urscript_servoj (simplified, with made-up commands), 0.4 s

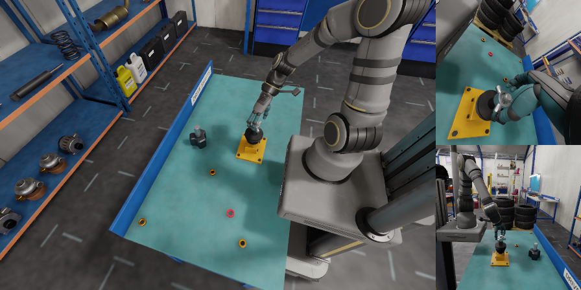R joints 67 13 19 131 38 57 -135, 301 -126 175, 0 0 -100, 48 88 0, 59, tips 12 4 105, 18 75 106, 3 75 105. Torso joints 580. Base. Camera 266 417 747, 21 -55 -81, -95 -31 -4
servoj([1.1653, 0.2200, 0.3361, 2.2877, 0.6589, 0.9881, -2.3623])
rq_move(69)
set_thumb([0.012, 0.004, 0.105])
set_index([0.018, 0.075, 0.106])
set_middle([0.003, 0.075, 0.105])
set_torso([0.580])
set_base([0.000, 0.000, 0.0000])

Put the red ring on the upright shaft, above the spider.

servoj([1.1255, 0.1064, 0.3655, 2.4241, 0.6026, 1.0534, -2.3735])
rq_move(71)
set_base([0.000, 0.000, 0.0003])
